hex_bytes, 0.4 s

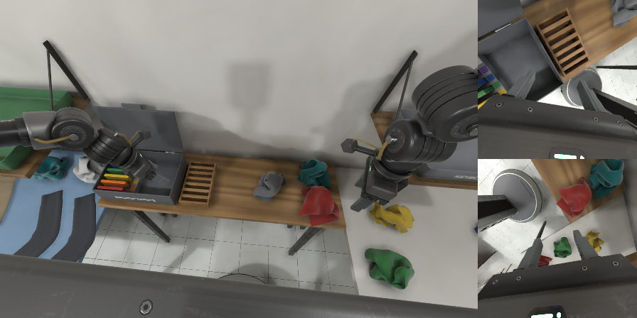R 301 477 228, 0 100 0, 44 0 90, 61. L -272 608 371, 36 92 16, 66 -13 -74, 82. Base. Head 6 54. Camera 779, 0 81 58, 100 0 0

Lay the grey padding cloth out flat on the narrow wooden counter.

8057FE8018057FA8018DB9CCA9F8B86BA899AD850C800800800800800
